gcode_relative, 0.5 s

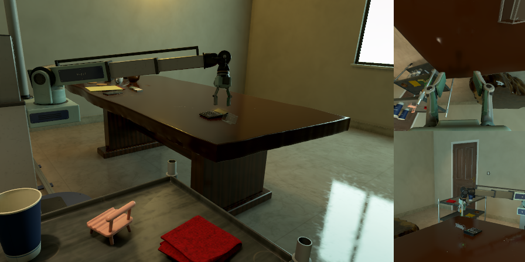R 717 -576 901, -20 -25 -95, 93 -35 -11, 60. Base. Camera -285 -1596 1200, 61 73 -30, 78 -63 4

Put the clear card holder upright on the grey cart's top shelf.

G91 G1 X102.9 Y61.2 Z-5.4 A0.7 B10.4 C5.8 S59.6
